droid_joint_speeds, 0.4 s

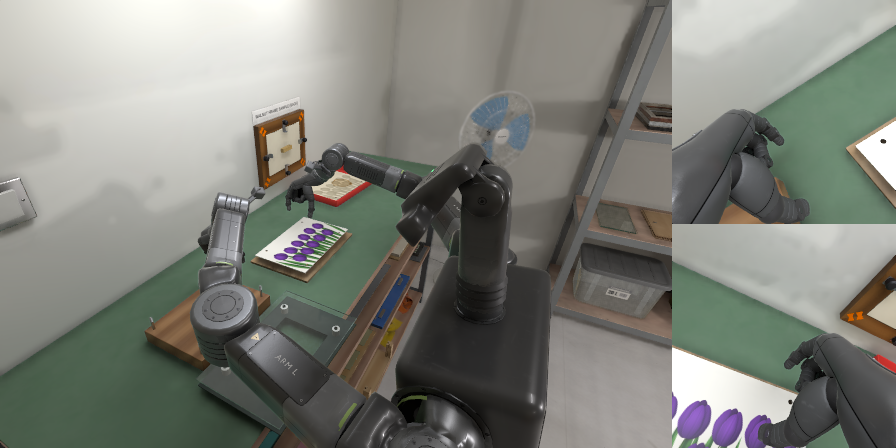R joints 98 59 -74 68 85 -66 18, 643 -427 96, 2 21 -98, 100 -9 -1, 49, tips 15 3 124, 15 90 125, 6 44 74, -10 40 66, -21 39 59. L joints 104 -7 -84 46 69 -64 56, 671 -133 94, -2 -23 -97, -100 9 0, 47, tips 15 -4 124, 15 -89 125, 6 -44 74, -10 -40 66, -22 -39 59. Torso joints 197. Base. Camera 43 441 652, 41 -76 -50, -88 -48 1

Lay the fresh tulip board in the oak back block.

[-0.25, 0.29, 0.18, -0.23, 0.40, 0.03, -0.81, 0.53, 0.000, 0.000, -0.001, 0.000, -0.001, -0.001, 0.000, 0.000, 0.002, -0.002, 0.000, 0.000, 0.002, 0.000, -0.001, -0.05, -0.16, -0.14, 0.45, -0.32, -0.24, 0.86, 0.53, 0.000, 0.005, -0.002, 0.000, -0.005, -0.003, 0.000, 0.000, 0.003, -0.003, 0.000, 0.003, 0.000, 0.000, 0.000, 0.000, 0.000, 0.000, 0.000]
